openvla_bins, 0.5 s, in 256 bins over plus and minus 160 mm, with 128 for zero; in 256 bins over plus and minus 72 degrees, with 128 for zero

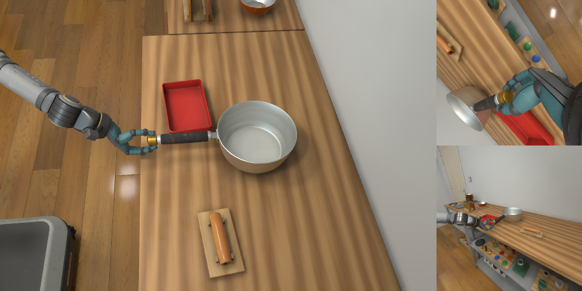R -169 -10 985, 99 -8 10, -2 70 72, 28, tips 11 14 104, 20 54 106, 5 54 106. Base. Camera 868, 4 -59 -81

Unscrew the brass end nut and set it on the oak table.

128 128 129 215 122 137 152 129 127 128 128 137 127 128 136 127 128 128 128
